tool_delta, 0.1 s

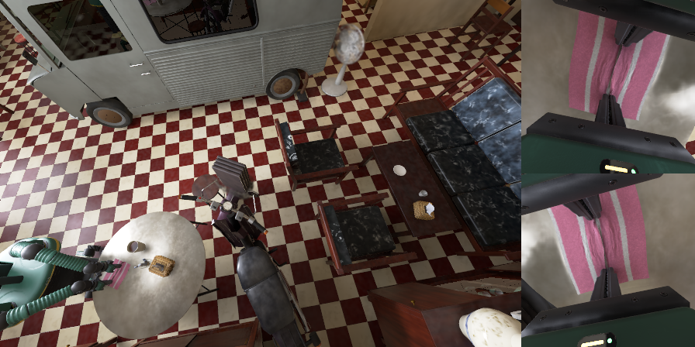R -1280 1622 -198, 0 100 0, 94 0 -34, 2. L -1240 1622 -85, 0 100 0, -94 0 33, 2. Base. Camera 2235, -5 92 40, 100 6 0

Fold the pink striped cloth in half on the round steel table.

R499500504501500500503 L499500502500500500503 B500500500
